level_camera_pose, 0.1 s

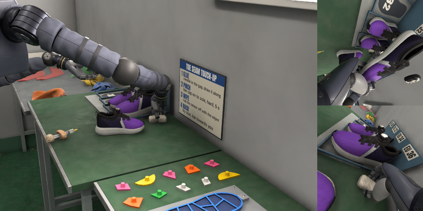R -8 620 1549, 3 100 1, -16 0 99, 32, tips 15 23 124, 21 69 125, 4 69 125, -13 69 122, -27 65 109. L -277 392 1604, 92 -36 -14, -35 -93 14, 17, tips 15 -30 123, 21 -65 124, 4 -61 125, -12 -55 119, -28 -88 109. Base. Camera 1504, 0 34 94, 100 0 0
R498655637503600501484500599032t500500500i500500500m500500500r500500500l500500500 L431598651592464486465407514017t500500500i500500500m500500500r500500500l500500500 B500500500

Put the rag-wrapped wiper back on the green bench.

R498655637504600501484500599018t501500500i500499500m500499500r500499500 L431598651592464486465407514002t499474490i499519493m501509496r500502499
